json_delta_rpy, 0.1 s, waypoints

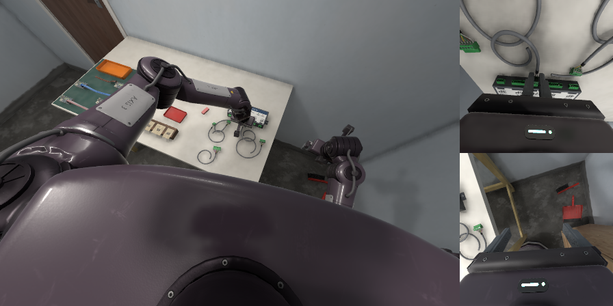R 439 -288 151, 32 -12 -94, -34 -94 0, 110. L 593 49 39, 34 -6 -94, 18 98 0, 9. Camera 113 13 751, 38 9 -92, 23 -97 0

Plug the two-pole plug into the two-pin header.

{"right": {"position": {"x": 0.0, "y": -0.5, "z": -0.1}, "rotation": {"roll": -0.1, "pitch": 0.0, "yaw": 0.3}}, "left": {"position": {"x": 4.0, "y": -0.7, "z": -1.8}, "grip": 0.00}}
